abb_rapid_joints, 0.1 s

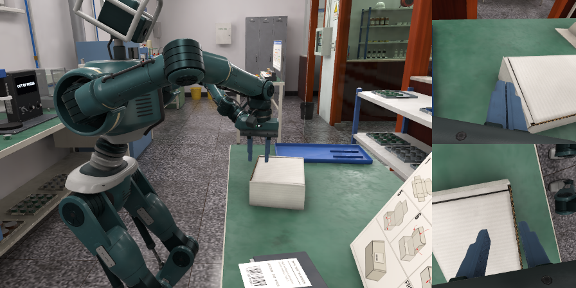R joints 111 10 -117 84 -64 71 -30, 473 -8 139, -2 1 -100, -100 -8 2, 38. L joints 99 76 -123 133 3 -36 87, 477 232 143, 84 -31 -44, -34 -94 0, 0. Torso joints 359. Base. Camera 598 -956 478, -25 92 -30, 97 26 -2
T_ROB_R: MoveAbsJ [111.3,9.7,-116.8,84.2,-64.1,70.5,-30.0], vmax, fine, tool0;
T_ROB_R: g_MoveTo 38.4;
T_ROB_L: MoveAbsJ [98.7,76.5,-122.8,133.3,2.8,-36.5,86.5], vmax, fine, tool0;
T_ROB_L: g_MoveTo 0.0;
Set_torso [358.8];
Set_base [0.0,0.0,0.0];

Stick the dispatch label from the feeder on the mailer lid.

T_ROB_R: MoveAbsJ [113.8,20.7,-119.4,95.2,-70.3,66.1,-31.5], vmax, fine, tool0;
T_ROB_L: MoveAbsJ [103.7,77.4,-125.8,130.8,11.8,-28.1,74.3], vmax, fine, tool0;
T_ROB_L: g_MoveTo 0.2;
